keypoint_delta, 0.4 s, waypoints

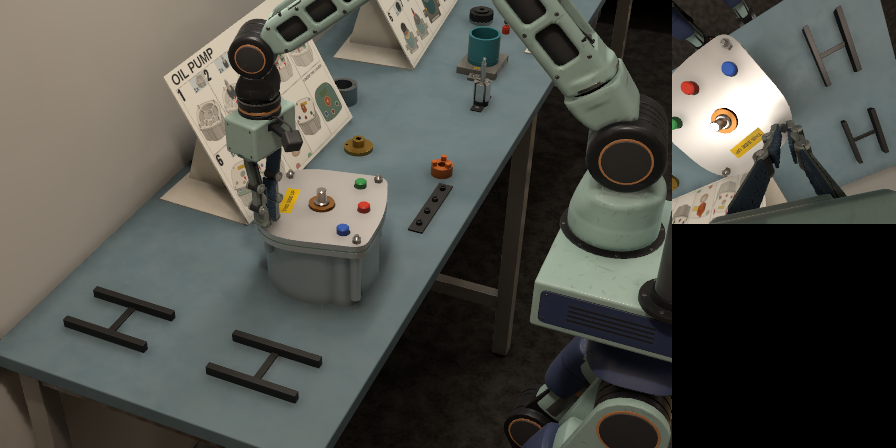R -119 945 1338, 1 100 0, -60 0 -80, 12. Base. Camera 1101, -1 59 81, 100 1 0

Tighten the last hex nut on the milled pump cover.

R501500501506500475491500526 B500500500
